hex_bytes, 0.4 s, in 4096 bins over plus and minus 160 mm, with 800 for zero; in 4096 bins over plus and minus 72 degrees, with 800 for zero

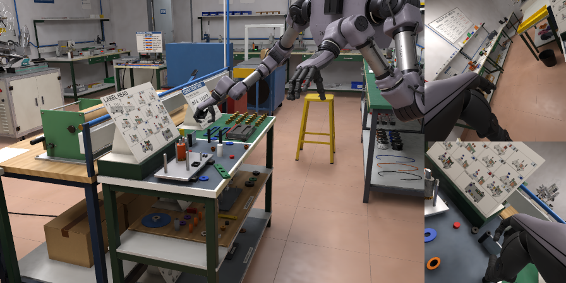R -49 504 1912, -3 100 0, -100 -3 5, 16, tips 16 25 109, 23 67 110, 5 44 74, -11 40 66, -27 37 60. L 281 228 1159, -3 98 -20, 90 12 41, 96, tips 15 12 123, 26 -105 124, 5 -106 125, -16 -106 122, -40 -102 103. Base. Camera 1424, -1 30 95, 100 2 0

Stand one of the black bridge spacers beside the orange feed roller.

5BA7488C27FF8017B4D9C7FB8197FF7FD8047F9800800800800800800800800800800800800800800800000800800800800800800800800800800800800800800800800800800
